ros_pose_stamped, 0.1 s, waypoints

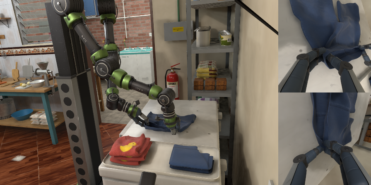R 604 -182 34, 11 66 -75, -1 75 66, 0, tips 0 -9 145, 12 5 147, -12 5 147. L 424 -152 34, 49 35 -80, 86 -35 37, 0, tips 0 5 147, 12 -5 147, -12 -6 148. Base. Camera 793 -1244 598, -32 90 -30, 95 31 -9
right_pose: {position: {x: 0.6044, y: -0.1823, z: 0.0344}, orientation: {x: 0.012, y: 0.934, z: 0.352, w: 0.053}}
right_gripper: {position: 0.0000}
right_thumb: {thumb_x: 0.0000, thumb_y: -0.0085, thumb_z: 0.1450}
right_index: {index_x: 0.0115, index_y: 0.0049, index_z: 0.1468}
right_middle: {middle_x: -0.0115, middle_y: 0.0047, middle_z: 0.1473}
left_pose: {position: {x: 0.4238, y: -0.1519, z: 0.0339}, orientation: {x: 0.757, y: 0.572, z: 0.316, w: 0.007}}
left_gripper: {position: 0.0000}
left_thumb: {thumb_x: 0.0000, thumb_y: 0.0051, thumb_z: 0.1470}
left_index: {index_x: 0.0115, index_y: -0.0051, index_z: 0.1470}
left_middle: {middle_x: -0.0115, middle_y: -0.0061, middle_z: 0.1481}
base: {forward: 0.0000, left: 0.0000, turn_left: 0.000}

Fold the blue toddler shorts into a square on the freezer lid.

right_pose: {position: {x: 0.6046, y: -0.1810, z: 0.0325}, orientation: {x: 0.012, y: 0.934, z: 0.353, w: 0.053}}
right_thumb: {thumb_x: 0.0000, thumb_y: -0.0125, thumb_z: 0.1440}
right_index: {index_x: 0.0115, index_y: 0.0115, index_z: 0.1458}
right_middle: {middle_x: -0.0115, middle_y: 0.0107, middle_z: 0.1458}
left_pose: {position: {x: 0.4239, y: -0.1533, z: 0.0320}, orientation: {x: 0.757, y: 0.572, z: 0.316, w: 0.007}}
left_thumb: {thumb_x: 0.0000, thumb_y: 0.0101, thumb_z: 0.1440}
left_index: {index_x: 0.0115, index_y: -0.0116, index_z: 0.1455}
left_middle: {middle_x: -0.0115, middle_y: -0.0111, middle_z: 0.1456}
base: {forward: 0.0000, left: 0.0002, turn_left: 0.001}
